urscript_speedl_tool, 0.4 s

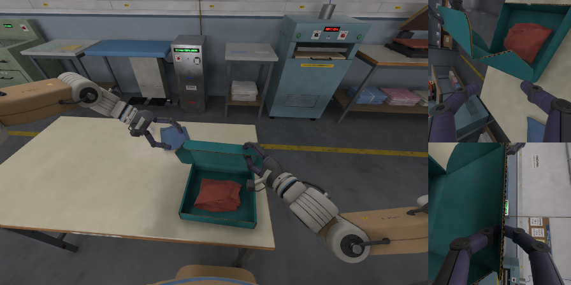R 100 380 341, -45 18 87, 1 -98 21, 0, tips 0 -5 145, 0 8 144. L -148 409 423, 76 65 1, -62 73 -28, 62, tips 0 40 146, 0 -39 147. Base. Camera 676, 0 71 70, 100 0 0

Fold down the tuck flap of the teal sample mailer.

speedl(in_tool([0.011, -0.006, -0.010, 0.00, 0.02, 0.02]), a=5) # right
rq_move(255) # right
set_thumb([0.000, 0.000, 0.000]) # right
set_index([0.000, 0.000, 0.000]) # right
speedl(in_tool([0.023, 0.005, 0.013, 0.04, 0.03, 0.12]), a=5) # left
rq_move(130) # left
set_thumb([0.000, 0.000, 0.000]) # left
set_index([0.000, 0.000, 0.000]) # left
set_base([0.000, 0.000, 0.000])
